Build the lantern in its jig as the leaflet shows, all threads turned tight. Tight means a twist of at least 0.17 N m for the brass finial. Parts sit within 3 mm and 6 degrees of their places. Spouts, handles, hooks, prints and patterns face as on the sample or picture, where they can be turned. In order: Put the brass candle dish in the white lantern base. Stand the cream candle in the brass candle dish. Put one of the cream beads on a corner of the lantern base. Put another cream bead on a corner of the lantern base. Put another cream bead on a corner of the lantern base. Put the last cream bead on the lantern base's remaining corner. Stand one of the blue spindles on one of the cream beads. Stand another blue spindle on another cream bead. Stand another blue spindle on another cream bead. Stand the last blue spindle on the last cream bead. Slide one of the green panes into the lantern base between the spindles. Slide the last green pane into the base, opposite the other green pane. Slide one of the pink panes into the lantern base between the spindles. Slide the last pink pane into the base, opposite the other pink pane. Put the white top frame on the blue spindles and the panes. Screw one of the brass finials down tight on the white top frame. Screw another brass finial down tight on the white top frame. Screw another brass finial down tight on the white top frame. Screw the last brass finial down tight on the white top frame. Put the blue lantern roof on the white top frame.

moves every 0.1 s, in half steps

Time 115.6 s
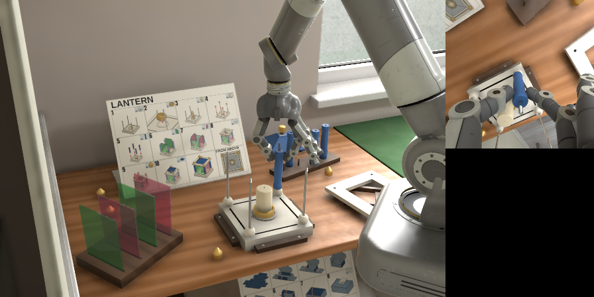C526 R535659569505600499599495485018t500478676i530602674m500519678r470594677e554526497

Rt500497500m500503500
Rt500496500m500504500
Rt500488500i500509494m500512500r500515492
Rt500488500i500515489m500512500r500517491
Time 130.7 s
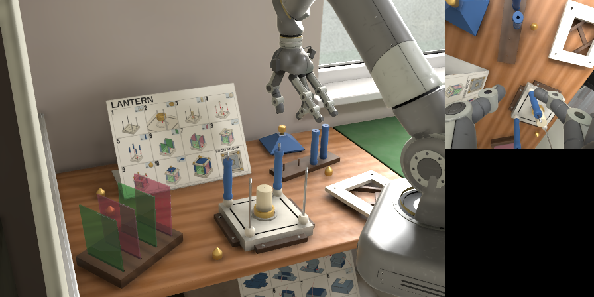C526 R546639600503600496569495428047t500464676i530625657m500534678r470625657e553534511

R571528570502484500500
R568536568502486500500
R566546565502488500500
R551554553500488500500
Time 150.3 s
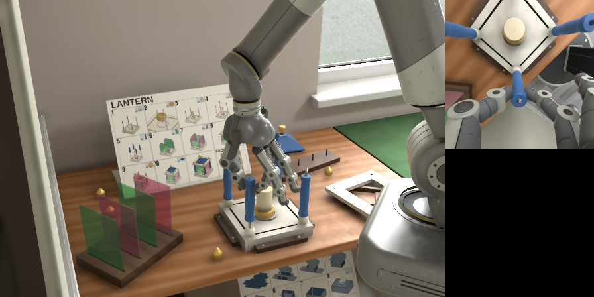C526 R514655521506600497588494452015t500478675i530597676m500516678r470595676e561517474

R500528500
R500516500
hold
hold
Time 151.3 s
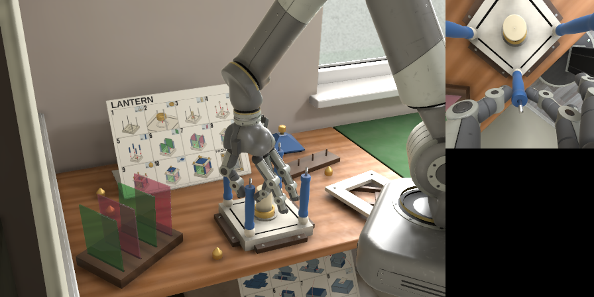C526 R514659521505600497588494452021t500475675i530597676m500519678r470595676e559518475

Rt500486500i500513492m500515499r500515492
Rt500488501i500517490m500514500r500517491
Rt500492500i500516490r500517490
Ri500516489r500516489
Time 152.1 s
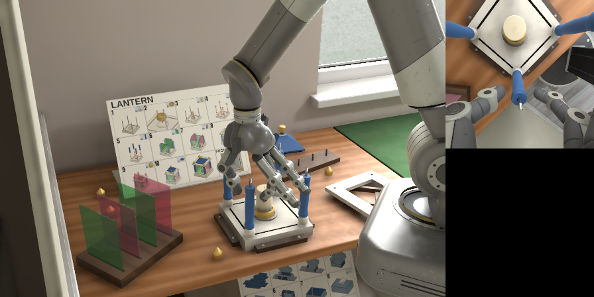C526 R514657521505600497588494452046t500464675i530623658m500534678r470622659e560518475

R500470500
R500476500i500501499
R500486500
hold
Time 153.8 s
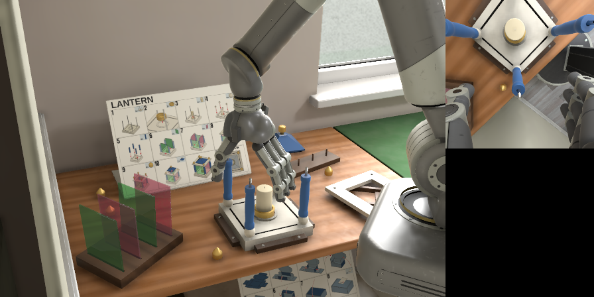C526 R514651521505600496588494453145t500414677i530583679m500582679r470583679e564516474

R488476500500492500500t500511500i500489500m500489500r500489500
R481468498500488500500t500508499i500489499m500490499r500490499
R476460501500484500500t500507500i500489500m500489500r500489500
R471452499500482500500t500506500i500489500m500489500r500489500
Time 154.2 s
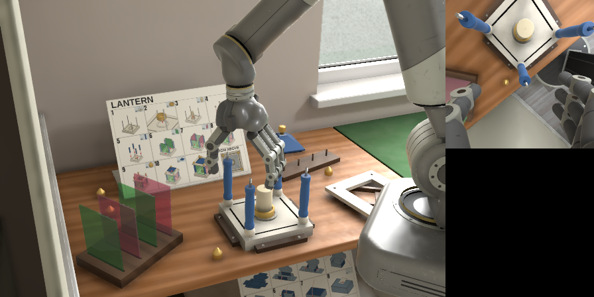C526 R509643521505600497592494462122t500424676i530569678m500569678r470570678e566515473

R467450498500480500500t500507500i500488500m500488500r500488500
R463452499500478498500t500508499i500488500m500489500r500488500
R459456500500476498500t500508499i500488500m500489500r500488500
R459460498500474500500t500509499i500488500m500488500r500488500
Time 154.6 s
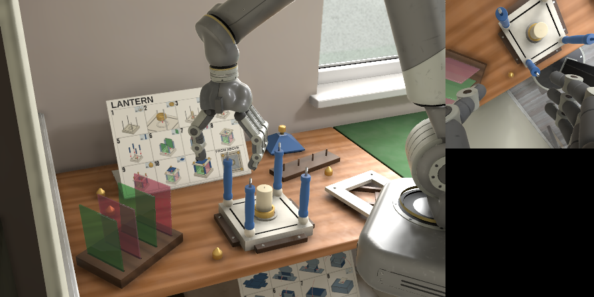C526 R502634521506600498597493477103t500431676i530557678m500557678r470557678e566515472

R459464500500474500500t500509500i500488500m500488500r500488500
R461468499500476500500t500510500i500488500m500488500r500488500
R459474500500476500500t500511500i500488500m500488500r500488500
R459480500500474500500t500511500i500488500m500488500r500488500
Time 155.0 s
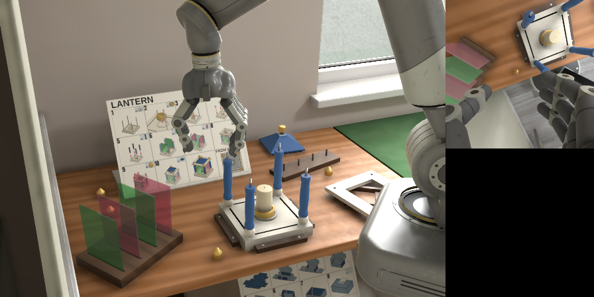C526 R492626521507600500600493498076t500443676i530541678m500542678r470542678e563516472

R461484499500474500500t500511500i500488500m500488500r500488500
R459488500500476500500t500512500i500488500m500488500r500488500
R461490499500476500500t500512500i500494500m500494500r500490500
R461494497500476500500t500512500i500495500m500494500r500495500
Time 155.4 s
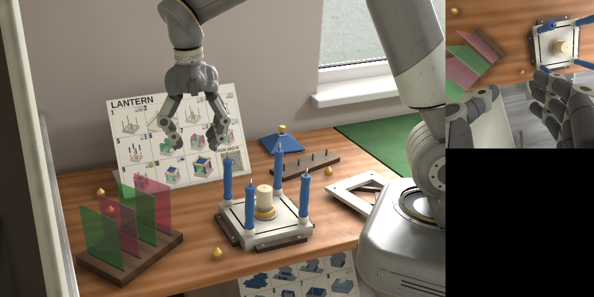C526 R485624521507600501599493515053t500454676i530530678m500530678r470530678e558518473

R459498498500474502500t500512500i500496500m500496500r500496500
R459504500500474502500t500512500r500498500
R461508499500476500500t500505500i500499500m500499500r500499500
R461512499500476500500t500506498i500496499m500496499r500496499
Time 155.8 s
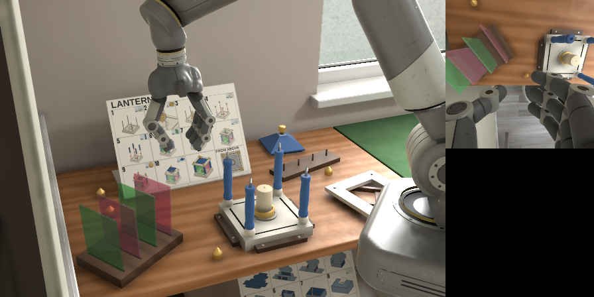C526 R476624520507600502594493534037t500466676i530527678m500527678r470526678e552521474

R459514500500476500500t500505500i500499500m500499500r500499500
R461514499500474500500t500506499i500497499m500497499r500497499
R461520499500474502500t500500501i500501500m500501500r500501500
R461526499500476502500t500502500i500499500m500499500r500499500
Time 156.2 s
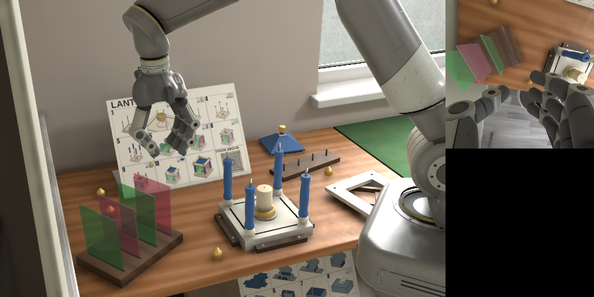C526 R467628520506600504585493552031t500471675i530525678m500525678r470524678e545525476

R461530497500476500500i500501500m500502500r500502500
R459532498500474500500
R459536500500474502500t500501500m500501500
R461540499500476502500e473526518
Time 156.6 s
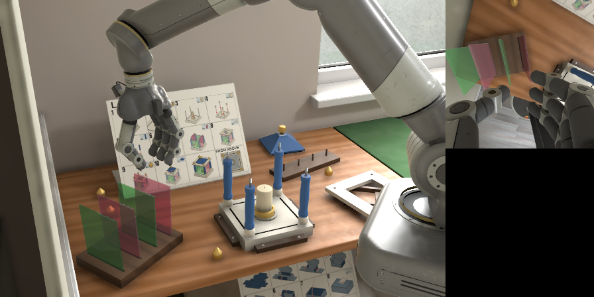C526 R457636520506600505572493569031t500471676i530525678m500526678r470526678e537531478

R463542499500478502500
R465544501500478502500
R471542498500480502500
R475536499500484500500
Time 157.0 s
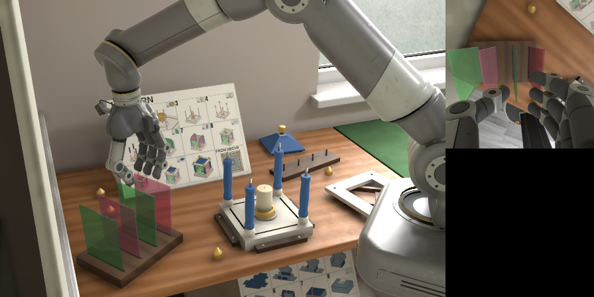C526 R450646520505600506560493579031t500471676i530525678m500526678r470526678e531537481

R482526501500490500500
R488520500500494502500
R494512499500496502500
hold
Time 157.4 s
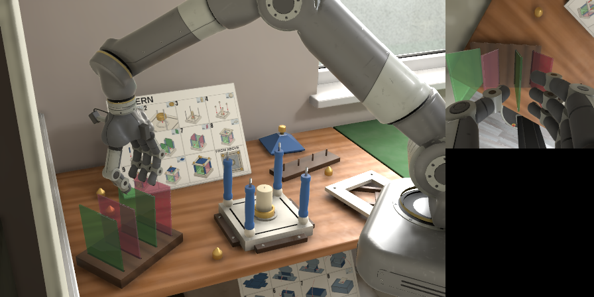C526 R447649520504600506557493582031t500472676i530525678m500526678r470526678e528540482

hold
hold
R502504502t500502500i500499500m500498500r500499500
R502514502t500504500i500496500m500496500r500496500
R503528504t500504500m500496500
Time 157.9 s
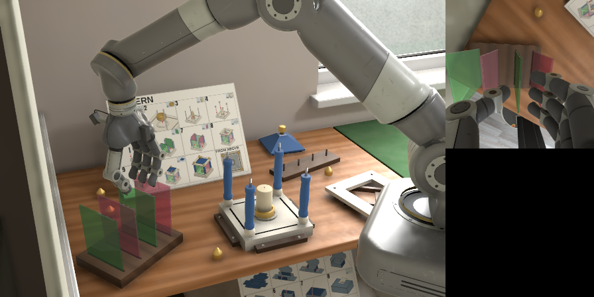C526 R447651520504600506557493582028t500473676i530525678m500524678r470525678e528541482

R503534504t500504500i500496500m500496500r500496500
R503528504t500504500i500496500m500496500r500496500
R502520502t500504500i500496500m500496500r500496500
Rt500504500i500496500m500496500r500496500
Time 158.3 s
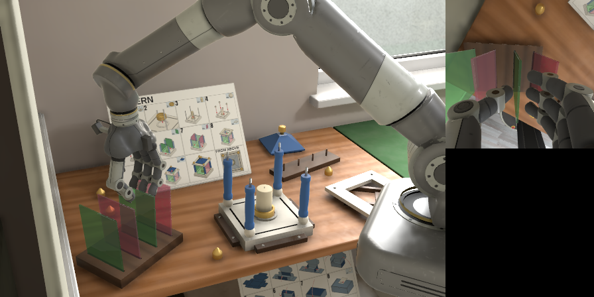C526 R448657521504600506557493582019t500477676i530520678m500520678r470520678e526543483

Rt500504500i500496500m500496500r500496500
Rt500504500i500496500m500496500r500496500
Rt500504500i500496500m500496500r500496500
Rt500504500i500496500m500496500r500496500
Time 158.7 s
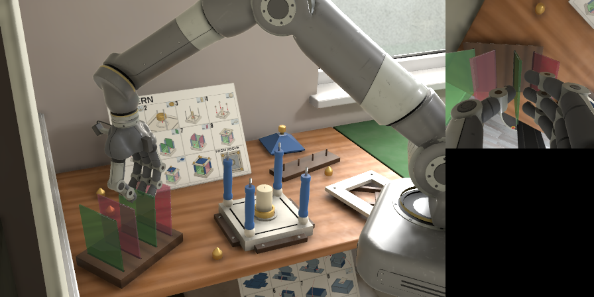C526 R448657521504600506557493582010t500482675i530515678m500515678r470516678e526543483

R500500500t500504500i500496500m500496500r500496500
Rt500504500i500496500m500496500r500496500
Rt500504500i500496500m500496500r500496500
Rt500504500i500496500m500496500r500496500
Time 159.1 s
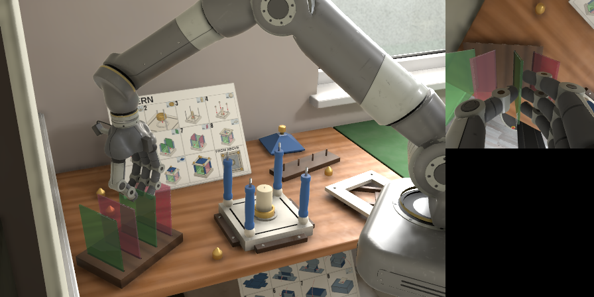C526 R448657521504600506557493582003t500485675i530511678m500511678r470512678e526543483

Rt500499500i500499500m500495500r500496500
Rt500503499m500499500r500499500
Rt500510496i500496498m500496498r500496498
R500498500t500518492i500492497m500493496r500494497
R500488500t500519491i500491496m500491496r500492496
R500474502i500490496m500490496r500491496
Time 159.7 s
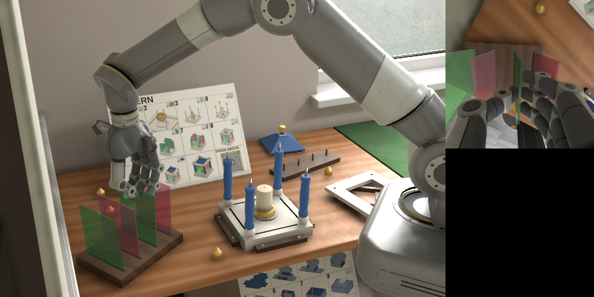C526 R448656521504600506557493582000t500488675i530510678m500509678r470510678e526542483

R502458502
R502442502
R503422504500498500500
R507408505
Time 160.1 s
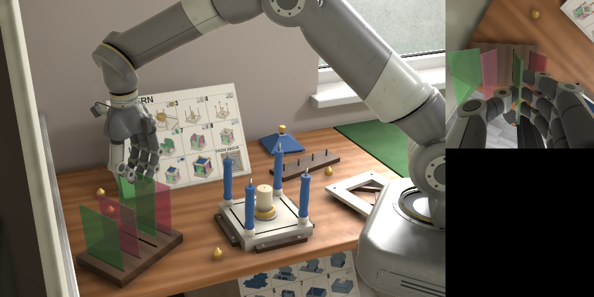C526 R448644521504600506556493582000t500488675i530509678m500509678r470509677e530538482

R516398509500494498500
R523396512500490498500
R530400519500488500500
R539402523500484500500
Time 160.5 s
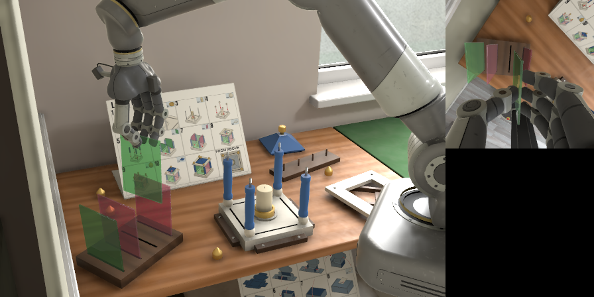C526 R453621524503600507551493586000t500488675i530509678m500509678r470509677e539530480

R550410529500480498500
R560418535502476498500
R569430542502472498500
R576440544502470498500
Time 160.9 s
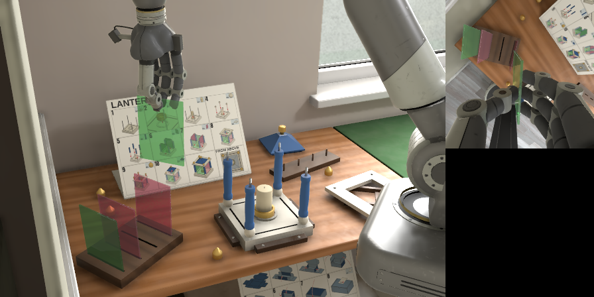C526 R466603531502600508534492593000t500488675i530509678m500509678r470509677e551523480

R583454547502468498500
R587466550500466498500
R592478553500464498500
R592488553502462500500
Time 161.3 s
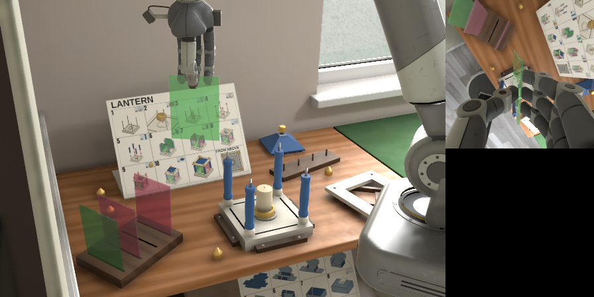C526 R485595542500600509509491599000t500488675i530509678m500509678r470509677e565516480

R590500554502462500500
R590508552502464500500
R590522552502464500500
R587534550502466500500
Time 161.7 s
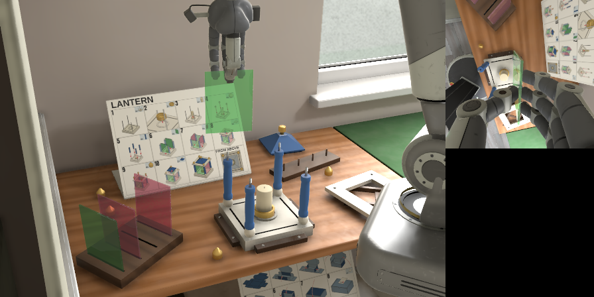C526 R504597554497599510481489598000t500488675i530509678m500509678r470509677e576513478

R576552544502470500500
R560570535502476500500
R534582520502486498500
R511586506
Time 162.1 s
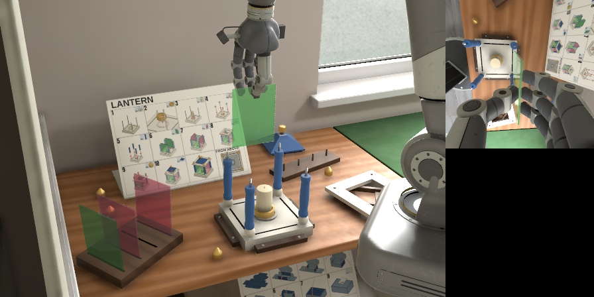C526 R517609561495599510464488593000t500488675i530509678m500509678r470509677e578513480

R500588498
R500588498
R500586500
R500586500
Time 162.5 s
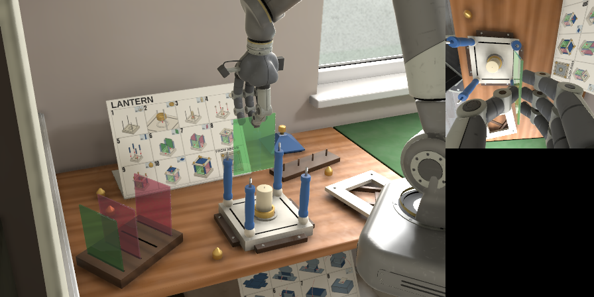C526 R518629561496599510464489592000t500488675i530509678m500509678r470509677e573515485

R500582498
R500574498
R500554500
R500534500
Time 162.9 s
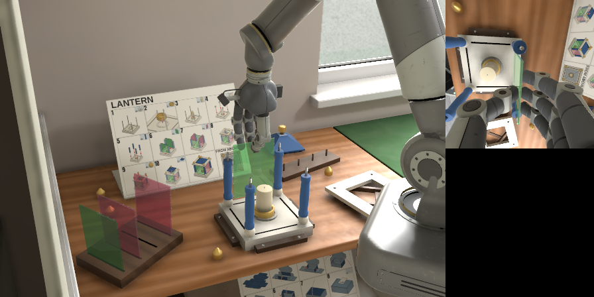C526 R518647561496599511464489593000t500488675i530509678m500509678r470509677e567519491

R500514500
hold
R500500500
hold
hold
